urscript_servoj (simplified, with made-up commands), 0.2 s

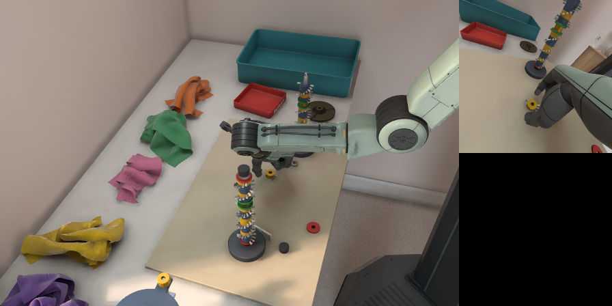R joints 41 23 61 -34 -102 135, 357 -423 52, 2 -19 -98, -100 -10 0, 32, tips 19 20 148, 19 91 149, 8 52 90, -13 49 79. Torso joints 755. Camera 879 333 960, -34 -65 -68, -86 50 -5
servoj([0.7239, 0.3961, 1.0601, -0.5938, -1.7792, 2.3555])
rq_move(183)
set_thumb([0.019, 0.020, 0.148])
set_index([0.019, 0.091, 0.149])
set_middle([0.008, 0.052, 0.090])
set_ring([-0.013, 0.049, 0.079])
set_torso([0.755])

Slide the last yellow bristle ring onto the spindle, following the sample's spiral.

servoj([0.7238, 0.3940, 1.0643, -0.5933, -1.7805, 2.3535])
set_middle([0.008, 0.053, 0.089])
